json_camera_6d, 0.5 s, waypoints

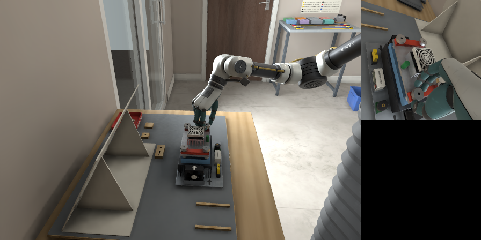R 96 16 957, 2 86 52, -75 36 -56, 23, tips 14 28 124, 24 66 125, 6 65 125, -10 40 61, -21 40 55. Base. Camera 1466, -2 -85 -52
{"arm": {"position": [0.096, 0.016, 0.957], "rotation": [0.667, 0.374, -0.645, -0.745, 0.360, -0.562], "gripper": 0.023, "thumb": [0.014, 0.028, 0.124], "index": [0.024, 0.066, 0.125], "middle": [0.006, 0.065, 0.125], "ring": [-0.010, 0.040, 0.061], "little": [-0.021, 0.040, 0.055]}, "base": [0.000, 0.000, 0.000]}

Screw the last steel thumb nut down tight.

{"arm": {"position": [0.097, 0.016, 0.958], "rotation": [0.646, 0.381, -0.662, -0.763, 0.348, -0.545], "gripper": 0.018, "thumb": [0.015, 0.029, 0.124], "index": [0.024, 0.062, 0.125], "middle": [0.006, 0.061, 0.126], "ring": [-0.010, 0.040, 0.066], "little": [-0.021, 0.039, 0.060]}, "base": [0.000, 0.000, 0.000]}
